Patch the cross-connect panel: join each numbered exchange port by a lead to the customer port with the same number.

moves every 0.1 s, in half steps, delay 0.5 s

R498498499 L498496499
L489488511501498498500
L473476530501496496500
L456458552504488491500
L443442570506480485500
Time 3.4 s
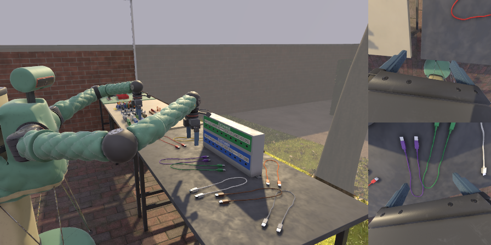C516 R509611549500600500530500405110e442573442 L416609674500600500530500405110e315573748

L437432578510474480500
L437428585512466475500
L439424585517460472500e406506504
L439422585522456472500
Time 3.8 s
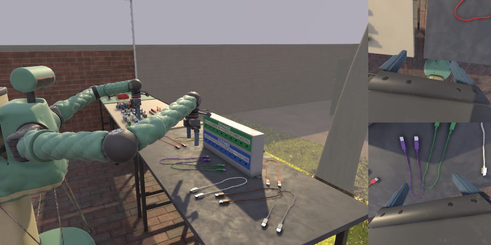C516 R509611549500600500530500405110e443573442 L413606678502600501532500405110e311574748

L444426577524458473500
R500498496 L448432572523460475500
L458446557520468482500
L469458540515478489500
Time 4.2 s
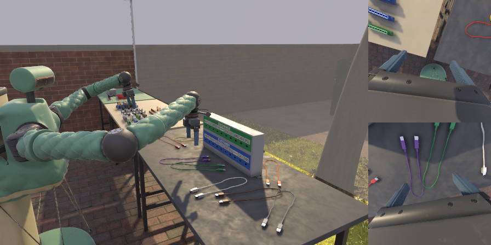C516 R509611549500600500530500405110e442573442 L400592696518598510552500415110e290576751

L483476521509488495500
L493488508505494498500
hold
hold
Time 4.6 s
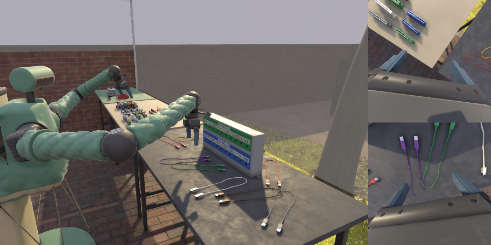C516 R509611549500600500530500405110e442573442 L388577713529590533575499434110e273578751

hold
hold
hold
L498494495
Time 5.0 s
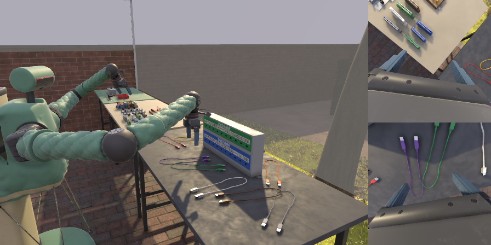C516 R509611549500600500530500405110e443573442 L385573717530587540581500441110e269579751

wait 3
R493490469501502496500
R486482437503504493500
R478472403504508491500
R472468386504510489500e443502409
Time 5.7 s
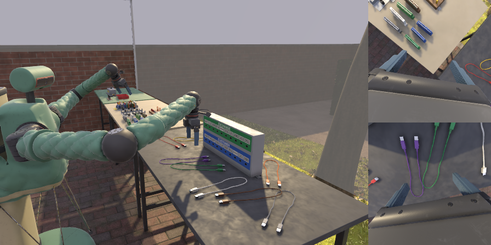C516 R509611549500600500530500405110e443573442 L385573717530587540580500441110e270579751

R472464375503510486500
R471464371503510486500 L499498497
R472464375503510486500
R474466376503510488500e424510419
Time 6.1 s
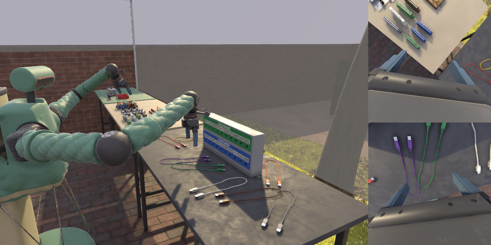C516 R507609540503600501528500404110e439573436 L385573717530587540580500441110e270579751

R472464375503510488500
R472462375501510486500
R472462375501510486500
R471460372501510486500
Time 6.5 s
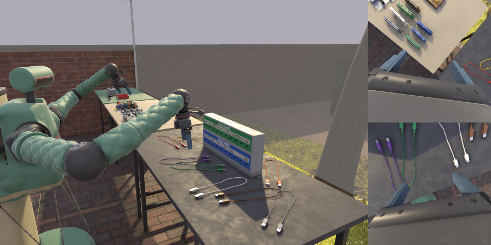C516 R501601514514599503521500402110e424574414 L385573716530587540580500441110e269579751

R472462375501510487500
R472462373501510487500
R473462378501510487500
R471462377500510485500
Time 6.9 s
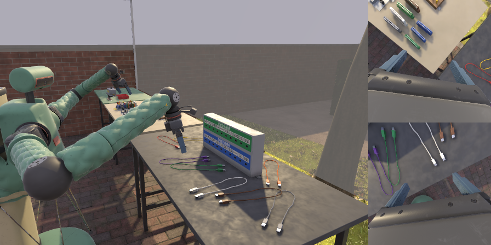C516 R495593484526597503512500401110e401579392 L385573716530587540580500441110e270579751

R472462375500510485500 L497498501
R471462377499510487500
R472460379499510487500
R473462382499510487500
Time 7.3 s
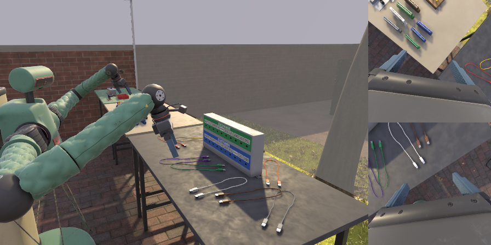C516 R490587460534594503506500400110e387584383 L385573716530587540580500441110e270579751

R477468405500508489500e458522486 Le506496500
R482478435498506493500
R490486466500504496500
hold
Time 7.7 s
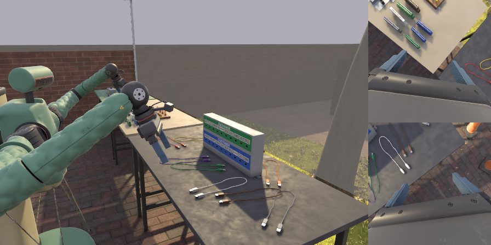C516 R484579433544590500499500400110e370589374 L385573716530587540580500441110e270579751

hold
hold
R497496501
hold
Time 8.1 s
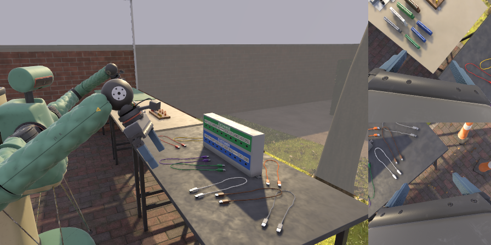C516 R480574415550587497494500400110e359594371 L385573716530587540580500441110e270579751

R497494501
R495492502
hold
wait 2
R497494501 L497496501
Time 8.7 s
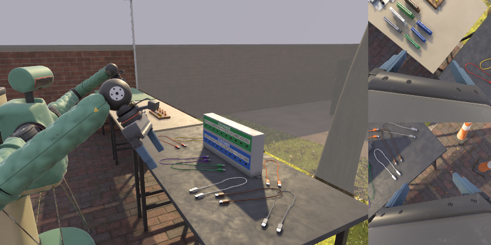C516 R480573415550587497493500400110e358594370 L385573716530587540580500441110e270579751

R497490501e506492502 L497492501e504490500
R497480501e506482502 L497482501e502482501
R497470501e506470502 L497472501e502472501
R497462503e506462502 L497464501e504466501
R497454503e507458503 L497458501e506460500
R497450501e512458503 L497452501e508460501
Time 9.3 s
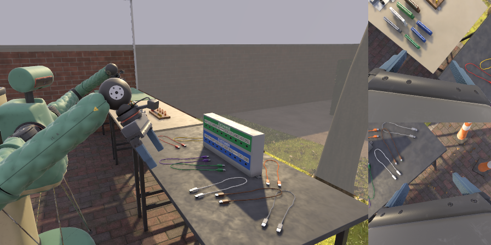C516 R480573415550587497493500400110e358594370 L385573716530587540580500441110e270579751

R497456501e509462504 L497458501e506464502
R497456501e507460503 L497458501e504460501
R497458501e504458501 L497460501e502460501
R497456501e506460502 L497460501e506464502
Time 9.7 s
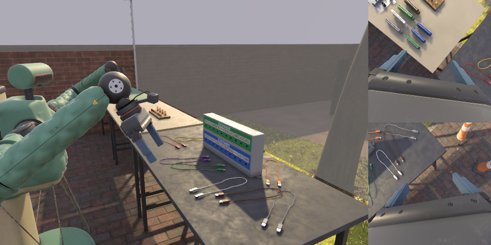C516 R480566415550587497493500400110e358587371 L385566716530587540580500441110e270571751

R497458503e507460503 L497460501e506462500
R497460503e506462502 L497464501e504464501
R497464501e504462501 L495462502e502464501
R497460501e504462501 L497464503e504464501
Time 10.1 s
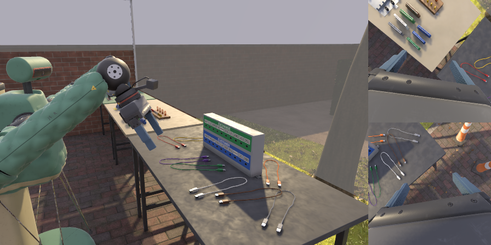C516 R480559415550587497493500400110e359581371 L385558716530587540580500441110e270565751

R497454501e506456502 L497456501e506456500
R497454501e506456502 L497458501e504456500
R497460501e506462502 L497462501e504462501
R497462503e504462501 L497464501e504464501
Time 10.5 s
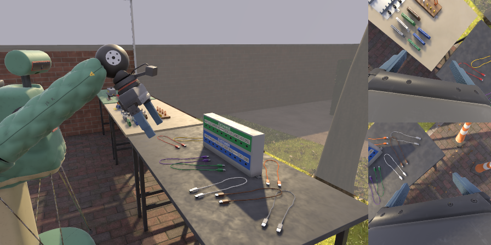C516 R480550415550587497493500400110e359571371 L385549716530587540580500441110e270555751

R497458503e504458501 L497462501e504462501
R496458500e504458501 L495460502e504460501
R496452500e506456502 L496454500e504456501
R497448501e506452502 L497452501e506454500
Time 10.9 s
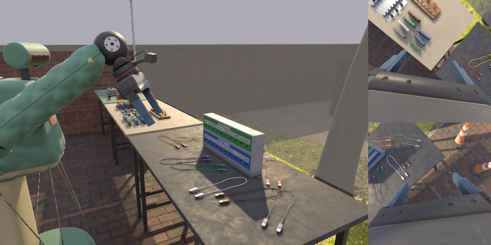C516 R480542415550587497493500400110e359565371 L385542716530587540580500441110e270549751

R497458501e506456502 L497460501e506458500
R497460501e506460502 L497460501e504460501
R497454503e506458502 L497458501e504458501
R497454503e506456502 L497456503e504458501
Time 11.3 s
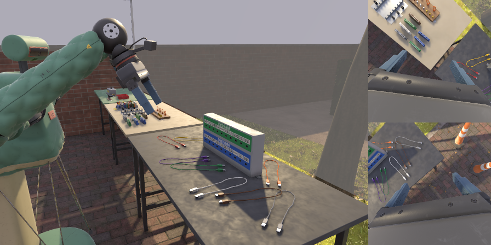C516 R480533415550587497493500400110e359554371 L385533716530587540580500441110e270538751

R496452500e506454502 L497456503e506456500
R496454500e506454502 L497456501e506456500
R497460501e506460502 L496462500e504460500
R497464503e507464503 L496466500e504466501
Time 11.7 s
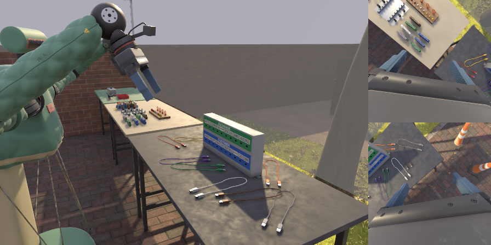C516 R480524415550587497493500400110e359546371 L385524716530587540580500441110e270530751

R497464503e504462501 L497468501e504466501
R497470501e500462500 L497474503e502466501
R497480501e502472501 L497480503e502474501
hold
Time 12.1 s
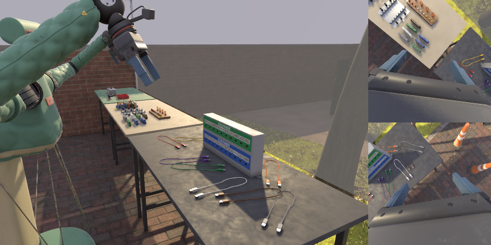C516 R480516415550587497493500400110e358539371 L386516716530587540580500441110e270523751

R496494500
L497496501
hold
R497494503
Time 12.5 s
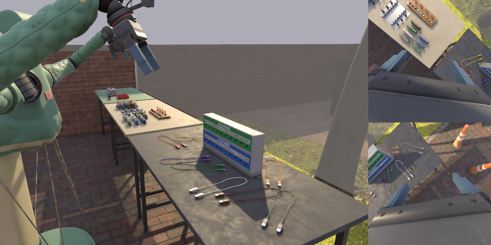C516 R480510415550587497493500400110e358531370 L385510716530587540580500441110e270516751

hold
B503498500
B508493500
B514488500
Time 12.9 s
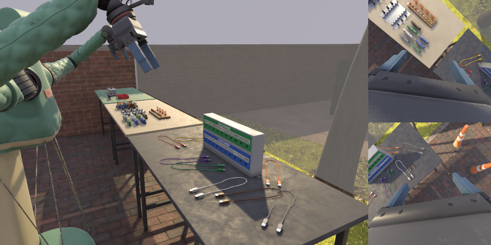C516 R480509415550587497493500400110e358530370 L386509716530587540580500441110e270514751

B520482500
B525477499
R502502494500500500500 L502496494 B530473499
B535470500
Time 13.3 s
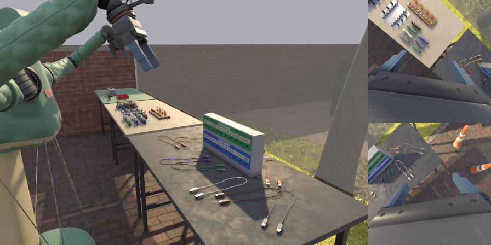C516 R481508415550586497493500400110e360530370 L386508716530587540580500441110e272514750

B540466500
B543462499
B544460499
B547458500
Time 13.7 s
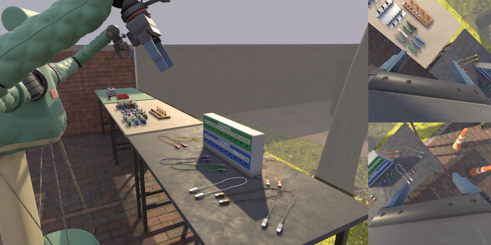C516 R492509410550587497493500400110e368530366 L398509711530587540580500440110e281514746

B548458499
B548458499
B546460499
B544461500
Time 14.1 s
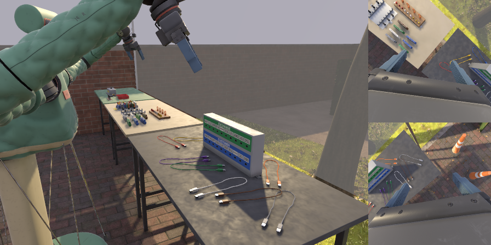C516 R512509400550587497493500400110e387530357 L419509702530587540580500440110e300514738

B544462499
R495494502 B541464499
B536468499
B531473500
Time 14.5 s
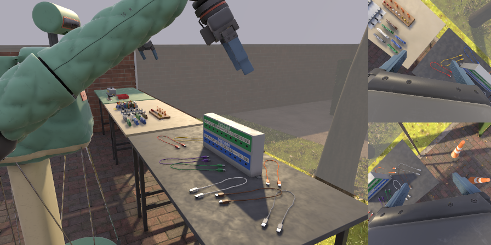C516 R538509388550587497493500400110e412530346 L444509690530587540580500440110e326514726

B527477500
B521481500
B515486500
B509492500
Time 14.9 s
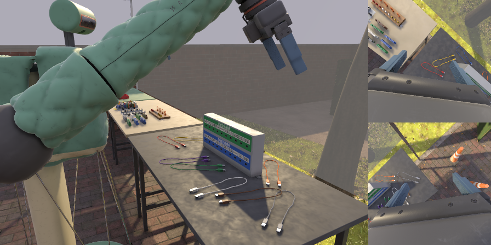C516 R558509378550587497493500400110e433530336 L466509680530587540580500440110e348515716

hold
hold
hold
hold
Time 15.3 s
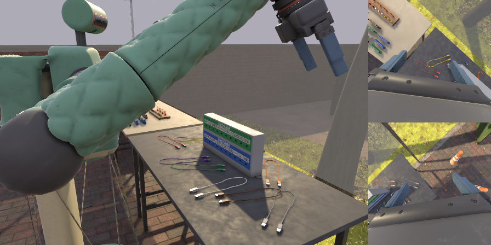C516 R572509372550587497493500400110e449530328 L479509674530587540580500440110e363515709

hold
hold
hold
hold
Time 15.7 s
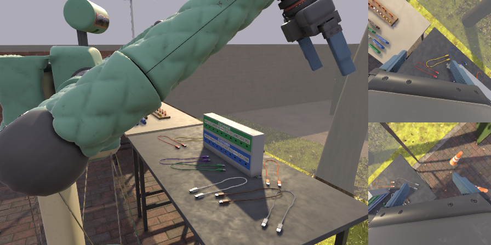C516 R572508372550586496493500400110e450530328 L480508674530587540580500440110e364515709

hold
hold
hold
hold
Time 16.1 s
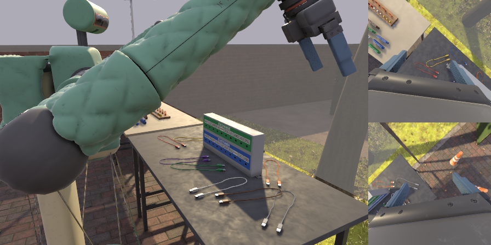C516 R573509372550587496493500400110e450530328 L481509674530587540580500440110e365514709

L501498503501502498500
L507498505501504496500
L510496506504504495500
L516494508506506491500
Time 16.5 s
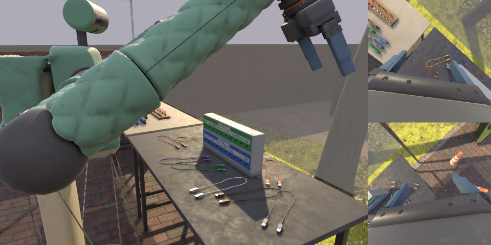C516 R573509372550587496493500400110e450530328 L480508674530587540580500440110e365514709

L522492511506510490500
L525490512510512487500
L531488514512514485500
L535486516513516484500
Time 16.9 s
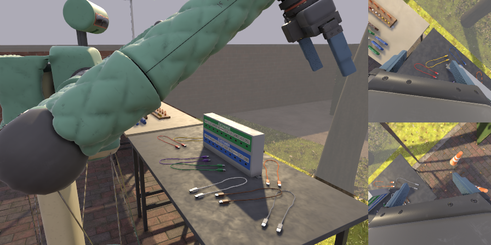C516 R573509372550587497493500400110e450530328 L482508674532586540579500439110e365515709

L538482517515518482500
L542476519521520480500
L545472518523522479500
L545468518526524478500
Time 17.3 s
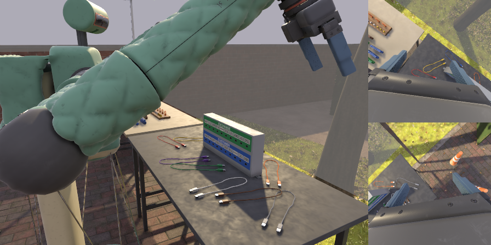C516 R573509372550587497493500400110e450530328 L487507676542580543574497433110e364515709

L545462516532526478500
L545456516537526476500
L543452510539526477500
L542448508546528477500
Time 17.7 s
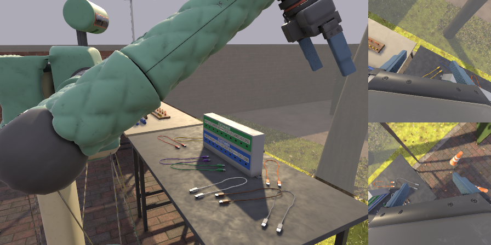C516 R573509372550587497493500400110e450530328 L497503679557568546564498423110e364517709

L538444502552528477500
L532440495554528478500
L527438487560530478500
L521438478566530479500
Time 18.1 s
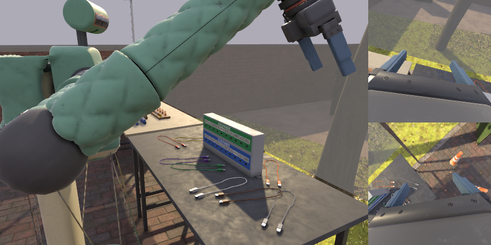C516 R573509372550587497493500400110e450530328 L507495682575546547549509413110e362518709

L516440470571528478500
L510442459575526480500
L501446449581524480500
L493452437585524480500
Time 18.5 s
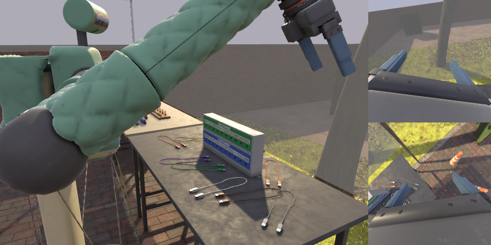C516 R573509372550587497493500400110e450530328 L515483682589516542534536413110e360520709

L484458427590522479500
L478466418592520478500
L472480412597520478500
L467496410599518477500
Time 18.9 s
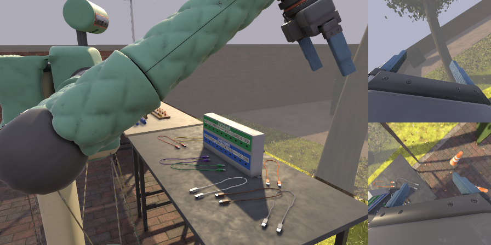C516 R573509372550587496493500400110e450530328 L519471674596485523526573437110e357522709

L464512411600516475500
L462528416599516477500
L462548421603516478500
L462564427606516477500
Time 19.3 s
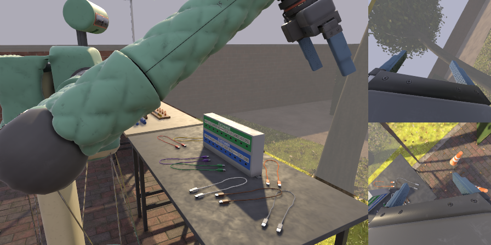C516 R573509372550587496493500400110e450530328 L516463658594466491533594492110e355524708

L464582439603518478500
L467594453600520481500
L470610467602522482500
L472616483598522485500
